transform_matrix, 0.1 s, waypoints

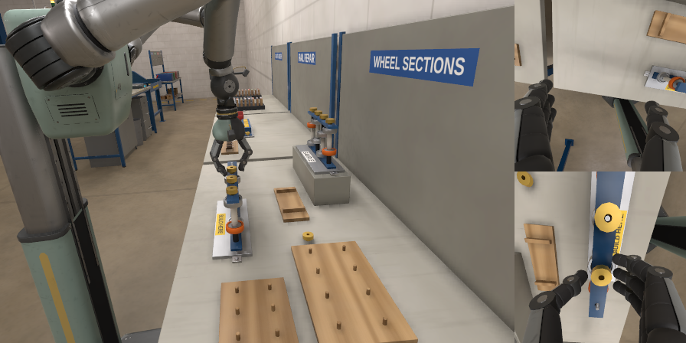R 401 -20 174, 1 0 -100, -100 -7 -1, 36, tips 0 -27 145, 23 26 146, 0 26 147, -23 26 146. L 425 331 301, 0 0 -100, 0 -100 0, 126, tips 0 76 145, 23 -74 147, 0 -74 147, -23 -74 147. Base. Camera 332 -915 488, 15 93 -35, 98 -17 -5
right matrix: 0.070 -0.997 0.011 0.401 -0.998 -0.070 0.000 -0.020 0.000 -0.011 -1.000 0.174; gripper: 0.036; thumb: 0.000 -0.027 0.145; index: 0.023 0.026 0.146; middle: 0.000 0.026 0.147; ring: -0.023 0.026 0.146
left matrix: 1.000 0.001 0.005 0.425 0.001 -1.000 0.001 0.331 0.005 -0.001 -1.000 0.301; gripper: 0.126; thumb: 0.000 0.076 0.145; index: 0.023 -0.074 0.147; middle: 0.000 -0.074 0.147; ring: -0.023 -0.074 0.147
base: 0.000 0.000 0.000

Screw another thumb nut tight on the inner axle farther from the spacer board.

right matrix: 0.716 -0.698 0.009 0.400 -0.698 -0.716 -0.002 -0.020 0.008 -0.005 -1.000 0.175; thumb: 0.000 -0.027 0.144; middle: 0.000 0.027 0.147; ring: -0.023 0.025 0.146
left matrix: 1.000 0.001 -0.001 0.425 0.001 -1.000 0.000 0.331 -0.001 0.000 -1.000 0.301
